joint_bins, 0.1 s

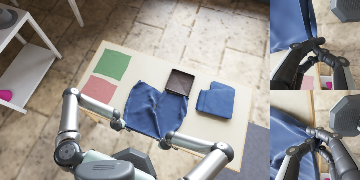R joints 76 35 -126 116 -51 -37 -16, 361 -170 63, 14 0 -99, -99 0 -14, 0, tips 0 2 142, 23 -8 141, 0 17 151, -23 -4 143. L joints 72 38 -121 117 -54 -39 152, 358 173 65, 14 0 -99, -97 18 -14, 0, tips 0 4 141, 23 12 141, 0 -9 150, -23 12 141. Torso joints 942. Base. Camera 174 -69 1443, 34 17 -93, 38 -93 -3

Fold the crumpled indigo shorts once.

121 127 128 125 130 125 125 0 128 128 128 128 128 128 128 128 128 128 128 128 122 128 129 125 130 126 126 0 128 128 128 128 128 128 128 128 128 128 128 128 128 128 128 128
